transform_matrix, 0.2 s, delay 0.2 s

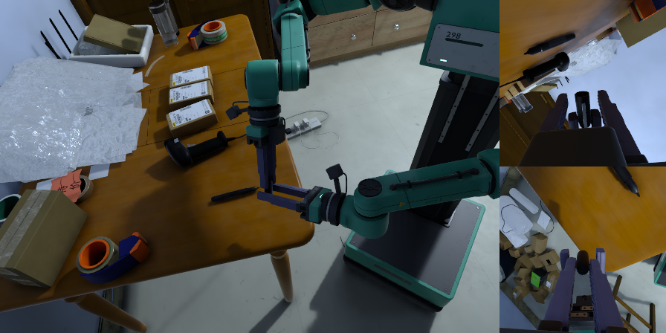R 455 -309 135, 41 20 -89, -91 4 -41, 17. L 467 -305 110, 15 -98 -13, 90 8 43, 38. Camera 769 -9 729, -43 -47 -77, -58 80 -17
right matrix: 0.048 -0.911 0.411 0.455 -0.978 0.040 0.203 -0.309 -0.202 -0.411 -0.889 0.135; gripper: 0.017
left matrix: 0.414 0.898 0.152 0.467 0.187 0.080 -0.979 -0.305 -0.891 0.434 -0.134 0.110; gripper: 0.038

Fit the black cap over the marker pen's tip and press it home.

right matrix: 0.048 -0.911 0.410 0.455 -0.978 0.040 0.203 -0.309 -0.202 -0.411 -0.889 0.135; gripper: 0.000
left matrix: 0.413 0.898 0.153 0.467 0.188 0.081 -0.979 -0.305 -0.891 0.433 -0.135 0.110; gripper: 0.000
